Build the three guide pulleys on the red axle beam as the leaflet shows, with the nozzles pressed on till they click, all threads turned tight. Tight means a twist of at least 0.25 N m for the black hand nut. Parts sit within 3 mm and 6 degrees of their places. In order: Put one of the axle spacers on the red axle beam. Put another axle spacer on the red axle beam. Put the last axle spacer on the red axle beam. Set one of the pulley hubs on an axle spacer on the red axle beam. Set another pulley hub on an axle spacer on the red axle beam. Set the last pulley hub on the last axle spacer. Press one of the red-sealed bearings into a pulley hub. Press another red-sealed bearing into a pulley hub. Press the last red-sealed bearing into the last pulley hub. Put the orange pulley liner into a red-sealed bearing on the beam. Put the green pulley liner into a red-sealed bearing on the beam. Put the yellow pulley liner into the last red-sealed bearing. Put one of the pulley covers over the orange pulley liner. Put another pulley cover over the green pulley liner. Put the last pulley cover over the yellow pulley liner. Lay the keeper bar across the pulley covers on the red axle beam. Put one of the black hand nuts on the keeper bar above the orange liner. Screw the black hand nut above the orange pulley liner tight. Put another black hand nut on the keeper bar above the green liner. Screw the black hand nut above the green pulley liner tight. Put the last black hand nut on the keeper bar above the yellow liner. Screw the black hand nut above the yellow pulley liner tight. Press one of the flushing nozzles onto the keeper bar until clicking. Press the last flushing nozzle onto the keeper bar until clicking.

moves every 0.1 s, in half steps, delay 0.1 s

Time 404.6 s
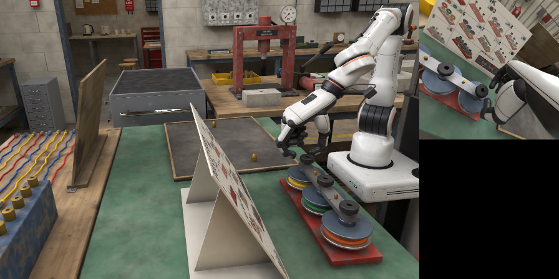C523 R563601459500600499401500486018t523538655i524594657m509562605r486557594l470556585e657514551

R516500428
R519500464t504507499
R518500511
R509496557t500501500
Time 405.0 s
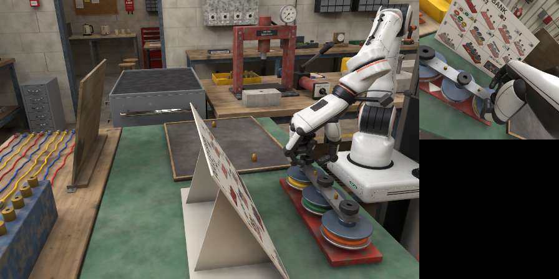C523 R566601448500600500401500487017t524540655i524594657m509562605r486557594l470556585e652515543

R494498579t500499500
R485502575
R482500547t500499500
R483498495
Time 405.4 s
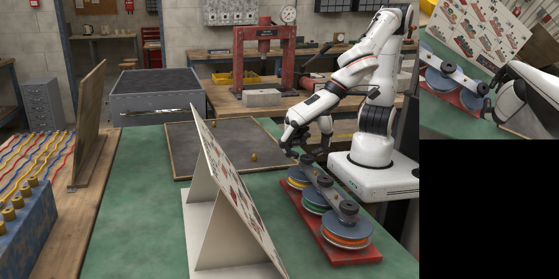C523 R565601462500600499401500486017t524539655i524594657m509562605r486557594l470556585e657514552

R491498450
R507500425
R517500426
R518500457t504507499
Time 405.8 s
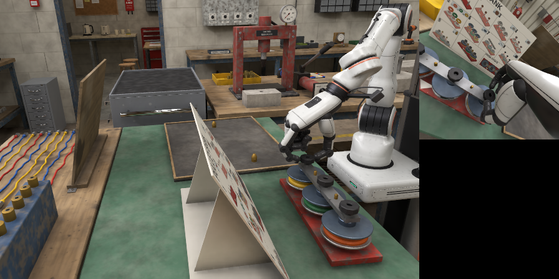C523 R564601452500600500401500486021t523535655i524594657m509562605r486557594l470556585e654514546

R518500503t501503499
R509496550t500501500
R497498578
R486500577
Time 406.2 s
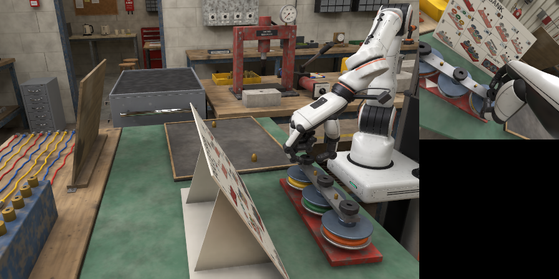C523 R566601454500600500401499486018t525540655i524598658m509562606r486557594l470556585e654514547

R483500553
R483498501
R489500457t500499500
R504500428
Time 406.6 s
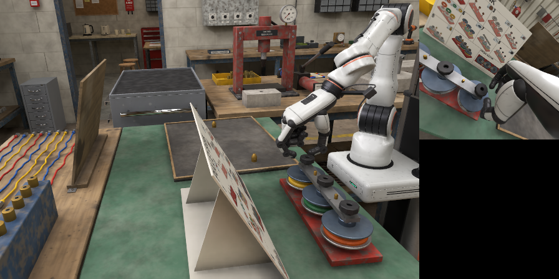C523 R563601460500600499401500486017t524540655i524594657m509562605r486557594l470556585e657514551

R516500423
R519500449t504507499
R518500495
R510496544t500501500
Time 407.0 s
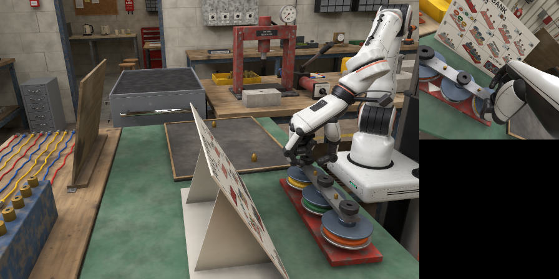C523 R566602448500600500401500487017t524539655i524594657m509562605r486557594l470556585e652515543

R499498577
R488500580i500498499
R484500564i501495498
R486498534i500498499
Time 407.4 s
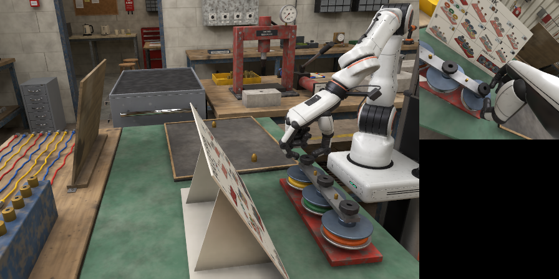C523 R565602462500600499401500486017t524540655i524595657m509562606r486557594l470556585e657514551

Ri500499500
hold
hold
R496500478
